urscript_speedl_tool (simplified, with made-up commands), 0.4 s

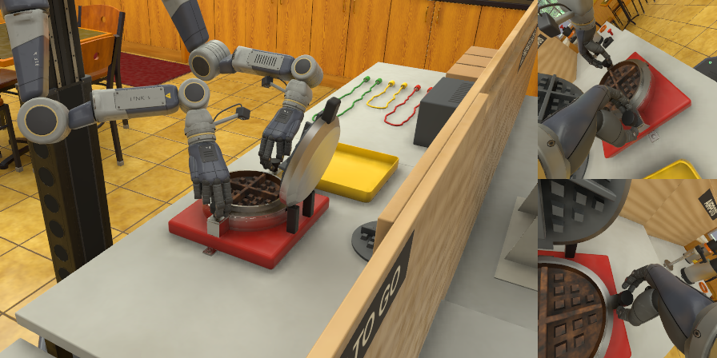R -94 582 966, 1 100 1, 35 1 -94, 36, tips 15 22 124, 24 73 126, 6 72 125, -10 40 66, -22 39 59. L 30 582 1190, 0 100 0, 56 0 83, 36, tips 15 -21 124, 24 -73 125, 6 -73 125, -10 -41 66, -21 -39 59. Base. Camera 1484, 1 47 88, 100 -3 0

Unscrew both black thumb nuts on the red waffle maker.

right: speedl(in_tool([0.002, 0.000, -0.002, 0.00, 0.00, 1.99]), a=5)
right: rq_move(190)
right: set_thumb([0.000, 0.010, 0.002])
right: set_index([0.000, -0.021, -0.002])
right: set_middle([0.000, -0.015, 0.000])
right: set_ring([0.000, 0.000, 0.000])
right: set_little([0.000, 0.000, 0.000])
left: speedl(in_tool([-0.002, 0.003, -0.002, 0.00, 0.00, 2.01]), a=5)
left: rq_move(185)
left: set_thumb([0.001, -0.010, 0.003])
left: set_index([0.000, 0.015, 0.000])
left: set_middle([0.000, 0.015, 0.000])
left: set_ring([0.000, 0.000, 0.000])
left: set_little([0.000, 0.000, 0.000])
set_base([0.000, 0.000, 0.000])
